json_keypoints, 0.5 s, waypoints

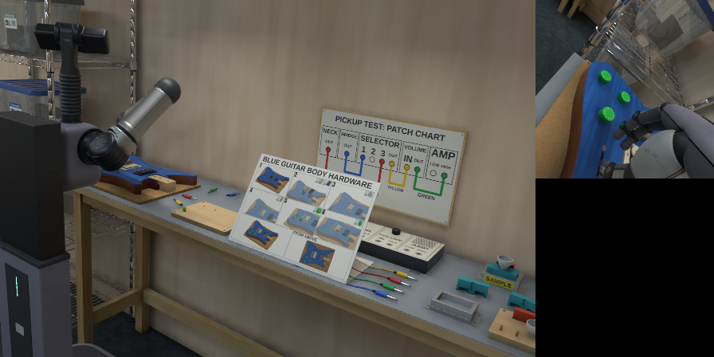R 343 147 109, -1 0 -100, 37 93 -1, 25, tips 12 20 104, 20 58 106, 4 57 105, -8 35 51. Base. Camera -936 -1417 655, 80 52 -28, 56 -82 8
{"arm": {"points": [344.6, 147.7, 228.5, 334.9, 126.4, 108.7, 351.5, 168.0, 108.4], "thumb": [12.1, 20.1, 104.4], "index": [19.8, 58.2, 105.6], "middle": [4.1, 56.9, 105.2], "ring": [-8.3, 34.7, 50.8]}, "base": [0.0, 0.0, 0.000]}

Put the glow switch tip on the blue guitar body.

{"arm": {"points": [367.4, -64.8, 234.2, 357.2, -86.0, 114.4, 375.6, -44.6, 114.1], "thumb": [12.5, 19.8, 104.4], "index": [19.8, 58.3, 105.6], "middle": [4.2, 57.3, 105.5], "ring": [-8.3, 33.9, 55.8]}, "base": [-0.1, 0.2, 0.001]}
